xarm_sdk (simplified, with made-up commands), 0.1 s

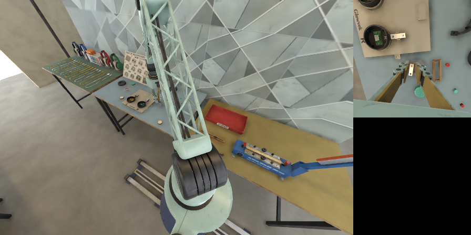R 628 -514 54, 0 0 -100, -24 -97 0, 24. Base. Camera 21 143 792, 34 -56 -75, -86 -52 0
arm.set_servo_cartesian([627.9, -513.7, 54.4, -179.9, 0.0, -14.0])
arm.set_gripper_position(114)
base.move(0.0, 0.0, 0.0)

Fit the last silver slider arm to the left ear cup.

arm.set_servo_cartesian([627.9, -513.8, 37.9, -179.9, -0.1, -14.0])
base.move(0.1, 0.0, 0.0)
